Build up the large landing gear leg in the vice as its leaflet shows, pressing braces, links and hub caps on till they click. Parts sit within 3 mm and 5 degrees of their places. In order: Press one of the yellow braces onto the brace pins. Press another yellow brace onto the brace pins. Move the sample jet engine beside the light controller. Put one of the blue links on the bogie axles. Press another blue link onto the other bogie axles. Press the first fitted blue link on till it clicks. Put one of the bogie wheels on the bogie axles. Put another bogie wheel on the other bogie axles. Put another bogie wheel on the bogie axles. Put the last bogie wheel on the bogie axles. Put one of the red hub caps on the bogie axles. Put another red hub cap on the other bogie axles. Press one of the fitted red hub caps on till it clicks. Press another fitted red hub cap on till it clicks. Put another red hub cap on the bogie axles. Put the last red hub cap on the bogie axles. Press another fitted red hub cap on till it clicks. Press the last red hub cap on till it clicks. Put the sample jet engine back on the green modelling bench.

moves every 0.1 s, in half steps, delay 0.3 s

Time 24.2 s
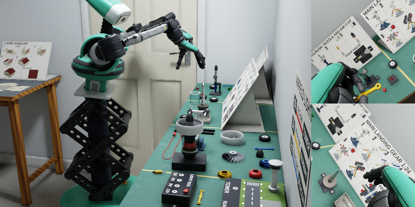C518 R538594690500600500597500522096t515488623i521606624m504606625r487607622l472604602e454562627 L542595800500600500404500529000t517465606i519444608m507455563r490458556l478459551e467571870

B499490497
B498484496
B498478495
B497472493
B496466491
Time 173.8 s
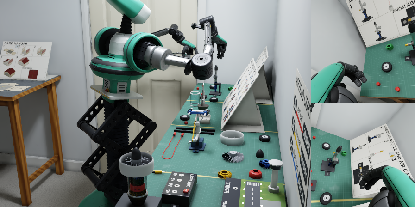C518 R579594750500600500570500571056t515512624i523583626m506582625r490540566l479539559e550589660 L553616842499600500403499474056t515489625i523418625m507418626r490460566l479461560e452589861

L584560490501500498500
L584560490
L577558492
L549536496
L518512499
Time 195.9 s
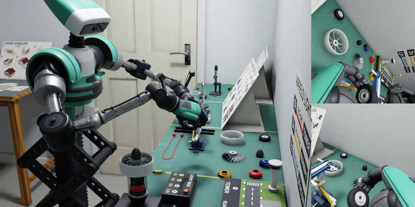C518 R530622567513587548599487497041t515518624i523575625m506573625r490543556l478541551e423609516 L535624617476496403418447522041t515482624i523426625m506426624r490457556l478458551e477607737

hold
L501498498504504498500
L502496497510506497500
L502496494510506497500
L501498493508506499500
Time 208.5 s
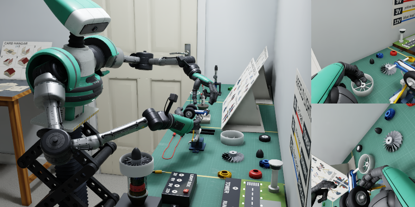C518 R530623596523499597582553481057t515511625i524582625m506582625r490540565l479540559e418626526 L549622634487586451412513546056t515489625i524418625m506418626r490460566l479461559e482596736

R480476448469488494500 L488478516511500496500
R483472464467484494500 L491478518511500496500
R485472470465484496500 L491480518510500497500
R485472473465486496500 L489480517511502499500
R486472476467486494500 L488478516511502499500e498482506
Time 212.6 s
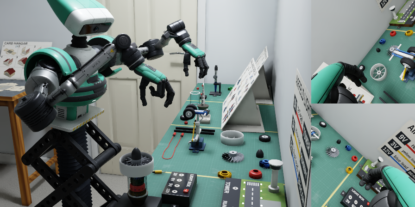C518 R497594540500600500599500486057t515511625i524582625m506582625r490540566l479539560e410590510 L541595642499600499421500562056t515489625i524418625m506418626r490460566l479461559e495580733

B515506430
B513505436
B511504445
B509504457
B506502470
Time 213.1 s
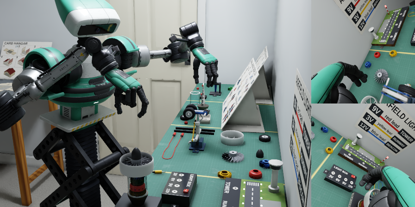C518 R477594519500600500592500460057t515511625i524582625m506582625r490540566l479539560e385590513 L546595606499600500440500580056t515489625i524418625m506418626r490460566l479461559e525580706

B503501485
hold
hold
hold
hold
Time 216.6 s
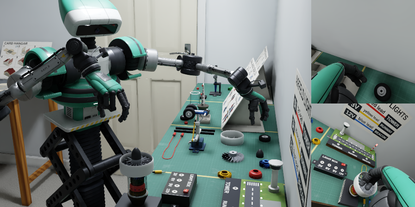C518 R466594512500600500587500450057t515511625i524582625m506582625r490540566l479539560e373590517 L606639619506600492425499434056t515489625i524418625m506418626r490460566l479461559e539591680

L500496500500500500500
L500498500
hold
hold
hold
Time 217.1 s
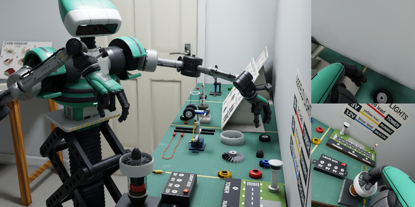C518 R466594512500600500587500450057t515511625i524582625m506582625r490540566l479539560e372590517 L609642620507599492430499429056t515489625i524418625m506418626r490460566l479461559e540592677

hold
L500498497
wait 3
L510530490
L520558480
L515564484
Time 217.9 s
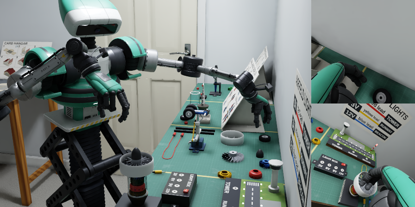C518 R466594512500600500587500450057t515511625i524582625m506582625r490540566l479539560e372590517 L609642620507599492429499429056t515489625i524418625m506418626r490460566l479461559e540592677

L507552495
L502538501
L497528500
L497514500
L500504500
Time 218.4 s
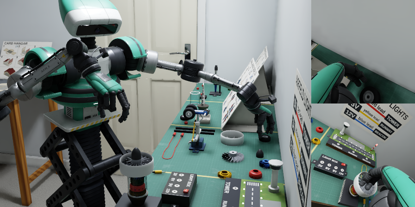C518 R466594512500600500587500450057t515511625i524582625m506582625r490540566l479539560e373590517 L612654617506600492430499429056t515489625i524418625m506418626r490460566l479461559e539597671

hold
hold
Lt500495500i500505500m500505500
hold
Lt500495500i500505500
Lt500496500i500505500m500505500
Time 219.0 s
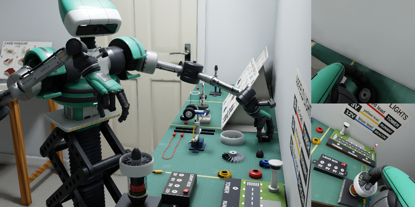C518 R466594512500600500587500450057t515511625i524582625m506582625r490540566l479539560e372590517 L612657617507599492429500429056t515489625i524418625m506418625r490460566l479461559e539598670

Lt500496500i500505500m500505500
Lt500500499i500501500m500505500
Lt500501500i500499500m500505500
Lm500505500
Lm500505500
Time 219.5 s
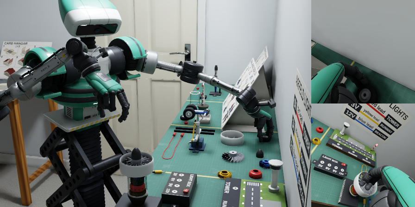C518 R466594512500600500587500450057t515511625i524582625m506582625r490540566l479539560e372590517 L612657617507599493430500429045t515483625i524425625m506421625r490460566l479461559e539598670

Lm500505500
Lm500505500
Lm500505500
Lm500506500
hold
Lt500496499i500501500m500502499
Lt501490498i499504499m500504498r500500498l500499499
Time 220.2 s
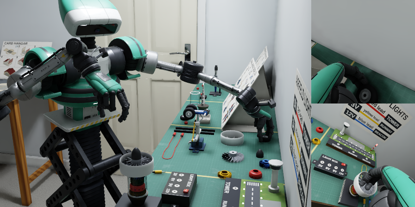C518 R466594512500600500587500450057t515511625i524582625m506582625r490540566l479539560e372590517 L612657617507599493429500429045t515485625i524424625m507425626r490460566l479461559e539598670

Lt501485498i499507499m499507498r500500497l501500497
Lt501486498m499509498l501499497
Li499507499r500500497
Lt500487498m500510498r500500497l500500498
Ll500500498
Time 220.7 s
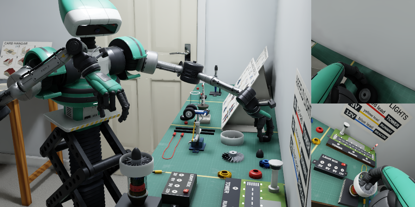C518 R466594512500600500587500450057t515511625i524582625m506582625r490540566l479539560e372590517 L612657617507599493429500429042t515482624i524425625m507425625r490460564l479461558e539598670

Lm500509498r500500497l500500498
hold
L498478499r499499497l500499498
L500434500
L491402498500508500500e508462522
L476400491500520500500i500506499r500499498l500499498
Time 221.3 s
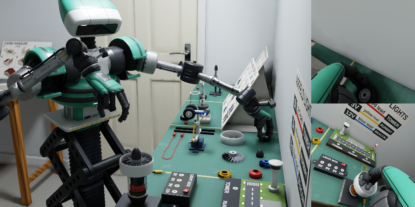C518 R466594512500600500587500450057t515511625i524582625m506582625r490540566l479539560e372590517 L612657617507599492429500429041t515482624i523426625m506426625r491460559l479460554e539598670

L461416488503528500500
L455436483503534500500
L452448480503538500500
L451452482502538501500
L451452482502538501500
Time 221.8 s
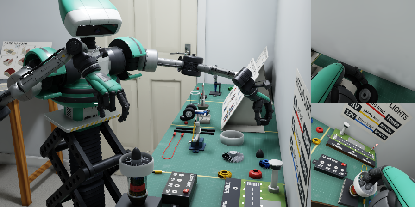C518 R466594512500600500587500450057t515511625i524582625m506582625r490540566l479539560e373590517 L607636615506599492421500438041t515482624i524426625m506426625r490458556l478458551e540591677

L452452480503538500500
L452452480503538500500
L451454482502538501500
L452456483502538501500
L452458480503538500500
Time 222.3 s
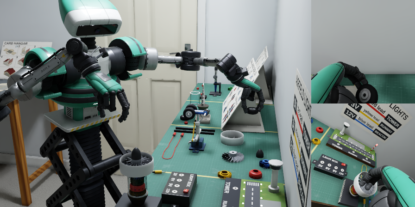C518 R466594512500600500587500450057t515511625i524582625m506582625r490540566l479539560e373590517 L594623610504600493405502470041t515482624i524426625m506426625r490458556l478458551e539587686

L452460480503538500500e496482515
L451464482502538501500
L451466482502538501500
L452470480502538501500
L452472480501538498500
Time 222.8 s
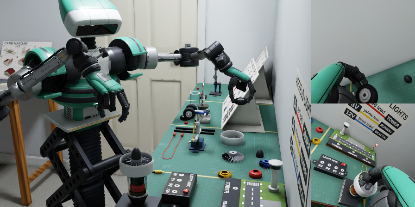C518 R466594512500600500587500450057t515511625i524582625m506582625r490540566l479539560e373590517 L581611605502600494400502505041t515482624i524426625m506426625r490458556l478458551e538583691

L451476482503538500500
L451478482502538501500
L452480480502538501500
L452482480503538500500
L450480479500538500500t499486497r500499500
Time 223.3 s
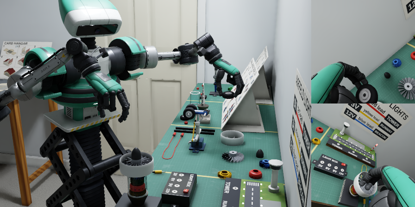C518 R466594512500600500587500450057t515511625i524582625m506582625r490540566l479539560e373590517 L568603600501600496408502540041t515482624i524426625m506426625r490458556l478458551e537581693

L451480482502538501500
L451480482503538500500
L451480482501538498500
L452482480502538501500
L461486485502530501500
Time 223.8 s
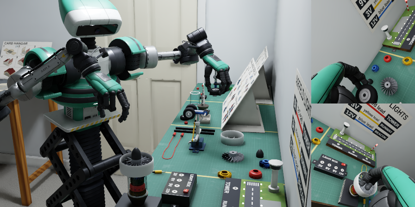C518 R466594512500600500587500450057t515511625i524582625m506582625r490540566l479539560e373590517 L555598594499600498428501569041t514482624i524426625m506426625r490458556l478458551e537580693

hold
L496498499t502486498i499506499
hold
hold
hold
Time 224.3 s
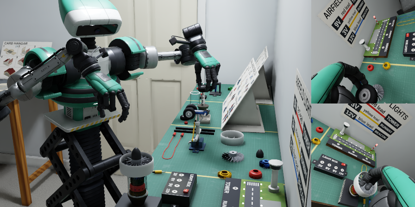C518 R466594512500600500587500450057t515511625i524582625m506582625r490540566l479539560e373590517 L544594590499600500450500586041t514482624i524426625m506426625r490457556l478458551e538580690

hold
R498500499
hold
hold
hold
B500500501
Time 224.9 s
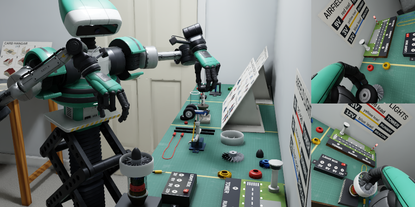C518 R466594512500600500587500450057t515511625i524582625m506582625r490540566l479539560e372590517 L544594590499600500449500586041t515482624i524426625m506426625r490457556l478458551e538580690

B499501506
B498503515
R500500503 B497505523
B496506530
B495507538
B494508545
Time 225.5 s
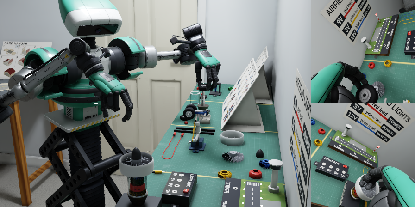C518 R470594514500600500588500453057t515511625i524582625m506582625r490540566l479539560e375590517 L546594595499600500447500585041t515482624i524426625m506426625r490457556l478458551e537580693

B492509551
B491510558
B491511564
B491512568
B490513573
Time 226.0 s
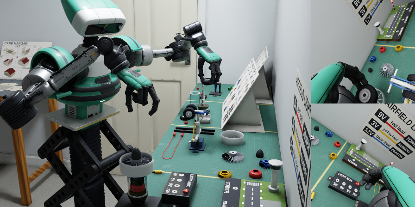C518 R489595529500600500595500467057t515511625i524582625m506582625r490540566l479539560e394590516 L551595621499600500434500575041t515482624i524426625m506426625r490457556l478458551e528580714

B489513577
B488514580
B488514582
B488514583
B487515584
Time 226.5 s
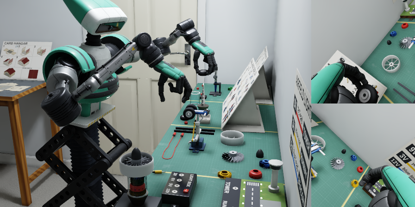C518 R516595560500600500600500494057t515511625i524582625m506582625r490540566l479539560e426590522 L551595665499600499416500555041t515482624i524426625m506426625r490457556l478458551e504580748

B487515584
B488514583
B488514582
B489514580
B489513577
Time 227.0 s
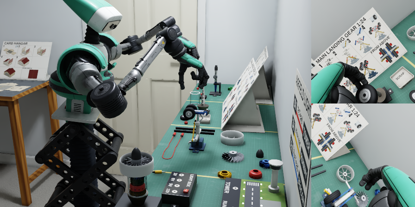C518 R534594603500600500597500525057t515511625i524582625m506582625r490540566l479539560e460590539 L535595714499600499403500526041t515482624i524426625m506426625r490457556l478458551e465580778

B490513573
B490512568
B491511563
B492510558
B493509551
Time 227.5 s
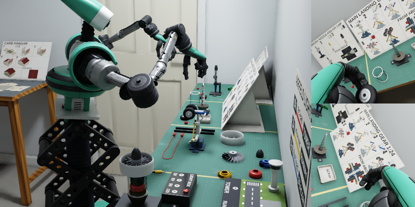C518 R539594646500600500586500552057t515511625i524582625m506582625r490540566l479539560e487590564 L508594753500600499400500497041t515482624i524426625m506426625r490457556l478458551e422580794

B493508544
B495507538
B496506531
B497504523
B498503514
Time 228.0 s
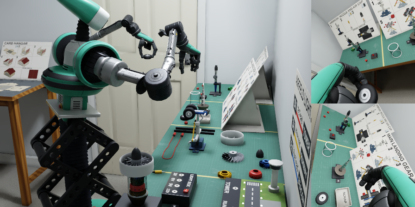C518 R535594675500600500574500567057t515511625i524582625m506582625r490540566l479539560e500590586 L484595774500600499402500478041t515482624i524426625m506426625r490457556l478458551e389580797

B499501507
hold
hold
hold
hold
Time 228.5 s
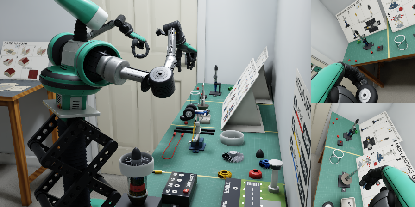C518 R532594684500600500570500572057t515511625i524582625m506582625r490540566l479539560e504590594 L475595779500600499404500472041t515482624i524426625m506426625r490457556l478458551e377580797

R502544501500494500500
R507588501500486500500
R511608499500484500500
R508606499500484500500
R507606501500484500500
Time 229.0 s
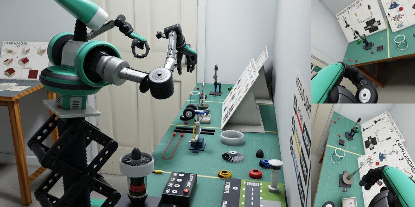C518 R532601684500600500567500574057t515511625i524582625m506582625r490540566l479539560e503591593 L475595779500600499404500472041t515482624i524426625m506426625r490457556l478458551e377580797

R507606501500484500500
R509606502501484498500
R508600499501484498500
R506562499
hold
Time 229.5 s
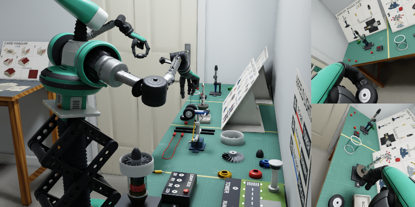C518 R535629685500600499555501583057t515511625i524582625m506582625r490540566l479539560e497597585 L475594779500600499404500472041t515482624i524426625m506426625r490457556l478458551e377580797

R500500500500500500500
hold
hold
hold
hold
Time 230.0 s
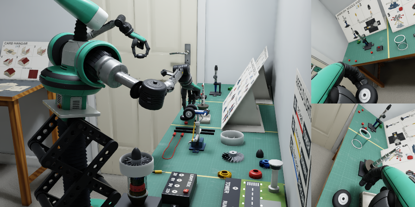C518 R536641685500600499550501587057t515511625i524582625m506582625r490540566l479539560e495599584 L475594779500600499404500472041t515482624i524426625m506426625r490457556l478458551e377580797

R499498502
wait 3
R490528510
R479558517
R483562512
R493548505
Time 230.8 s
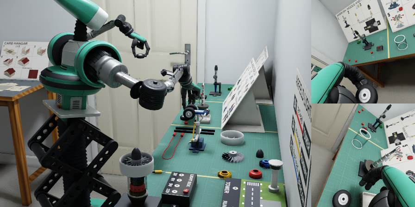C518 R536641685500600500550500586057t515511625i524582625m506582625r490540566l479539560e495600585 L475594779500600499404500472041t515482624i524426625m506426625r490457556l478458551e377580797

R497536500 Lt500486498m500508498
R498526499
R500512500
R500504500
hold
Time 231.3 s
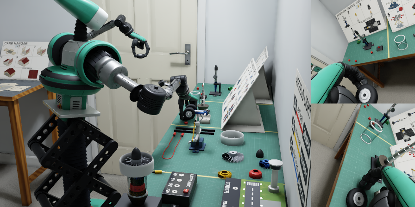C518 R533654687500600499550501587057t515511625i524582625m506582625r490540566l479539560e494604586 L475594779500600499404500472041t515482624i524426625m506426625r490457556l478458551e377580797

hold
Rt500503500i500497500m500497500
Rt500505500i500495500m500495500
Ri500495500m500495500
Rt500504500i500495500m500495500
Rt500504500i500495500m500495500
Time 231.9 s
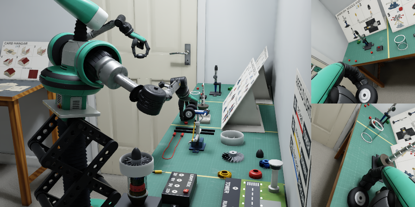C518 R533656687500600499550500586054t515512625i524580625m506581625r490540566l479539560e494605586 L475594779500600499404500472041t514482624i524426625m506426625r490457556l478458551e377580797

Rt500504500i500495500m500495500
Rt500499500i500501500m500495500
Rt500504500i499499500m500499500
Rt500510498i499496499m500498499r500500498l500501498
Rt501516497i499493499m500496498r500500497l501500497
